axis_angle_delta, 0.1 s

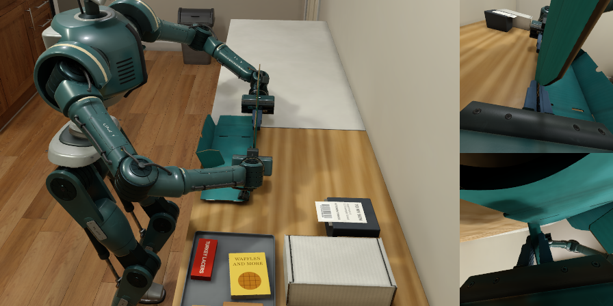R 488 -49 903, -8 92 -37, -100 -8 2, 11. L 478 136 910, 7 -93 -35, -100 -7 0, 2. Base. Camera 607 -1213 1673, -13 83 -54, 99 16 0

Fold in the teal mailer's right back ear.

right position: 0.3 0.4 0.0; gripper: 0.9
left position: 0.0 0.0 0.0; rotation: -0.50 -0.86 0.13 0.4; gripper: 0.0
base: 0.0 0.0 0.0
